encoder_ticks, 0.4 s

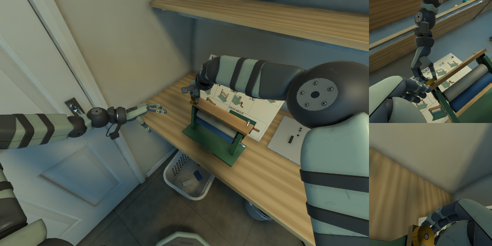R joints 132 -5 34 70 24 -23 -18, 635 9 205, 0 0 -100, 94 34 0, 22, tips 9 22 104, 19 56 105, 3 56 105, -10 51 102. L joints 128 50 17 103 -37 -23 -62, 522 154 175, 11 -66 -74, -56 57 -60, 81, tips 13 10 103, 18 -89 104, 3 -89 105, -11 -90 102. Torso joints 733. Base. Camera 134 8 605, 67 6 -74, 9 -100 0
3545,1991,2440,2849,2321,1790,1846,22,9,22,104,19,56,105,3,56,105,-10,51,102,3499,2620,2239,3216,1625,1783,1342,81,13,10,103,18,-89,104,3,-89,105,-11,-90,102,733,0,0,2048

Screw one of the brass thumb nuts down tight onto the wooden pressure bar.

3545,1989,2441,2847,2324,1789,1850,25,9,20,104,19,58,106,3,57,105,-10,53,102,3499,2621,2239,3216,1625,1783,1342,81,13,10,103,18,-89,104,3,-89,105,-11,-90,102,733,0,0,2048
